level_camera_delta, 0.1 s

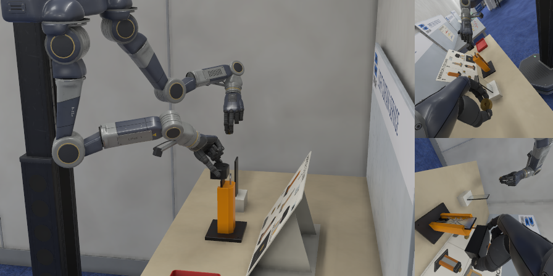R 29 625 1762, 64 76 -12, 19 0 98, 43, tips 16 6 124, 15 85 125, 6 44 64, -10 41 57, -21 40 52. L 75 618 2188, 0 100 0, 6 0 100, 21, tips 15 -28 125, 23 -64 125, 6 -64 125, -10 -43 56, -22 -42 51. Base. Camera 871, 0 29 96, 100 1 0

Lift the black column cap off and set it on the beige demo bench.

R485528460500500500485t501524498i502477498m500501498r499501499l500500500 L500500499500500500485t501479493i498512496m500510496r500501500l501501500 B500500500
